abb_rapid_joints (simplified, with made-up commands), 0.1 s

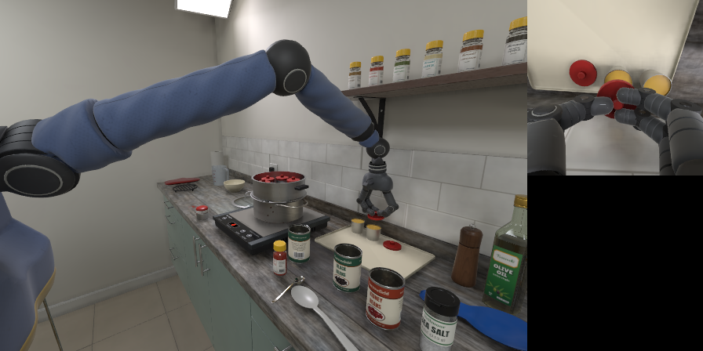R joints 34 117 -86 60 -49 38 42, 52 -1221 107, 3 -12 -99, 98 17 1, 2, tips 0 -14 158, 15 11 160, -15 10 159. Torso joints 703. Base. Camera -575 -478 468, 90 -38 -22, -40 -92 -3
MoveAbsJ [34.2,117.4,-85.6,60.2,-48.8,37.8,42.1], v10, fine, tool0;
g_MoveTo 2.4;
Set_thumb [0.0,-14.1,157.6];
Set_index [15.2,11.4,159.8];
Set_middle [-15.2,10.2,159.5];
Set_torso [702.5];
Set_base [0.0,0.0,0.0];

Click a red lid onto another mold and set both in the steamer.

MoveAbsJ [33.1,115.9,-85.9,58.2,-49.4,40.1,41.3], v80, fine, tool0;
g_MoveTo 0.0;
Set_thumb [0.0,-10.9,155.9];
Set_index [15.2,8.8,158.6];
Set_middle [-15.2,8.1,158.6];
